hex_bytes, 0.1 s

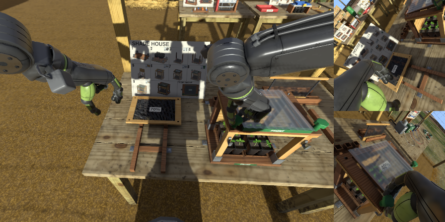R 201 337 279, 0 100 -2, 96 1 27, 19, tips 8 30 123, 24 61 124, 7 66 125, -10 43 56, -22 42 51. L -161 292 289, -3 100 2, -62 0 -79, 44, tips 16 -17 124, 24 -76 125, 6 -76 125, -10 -40 66, -21 -39 60. Base. Head 2 48. Camera 609, 0 74 67, 100 0 0

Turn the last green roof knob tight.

800800800804805854F698008008008008008008008008008008008008008008008008008008008008008A8800800800800800800800800800800800800800800800800800800800800
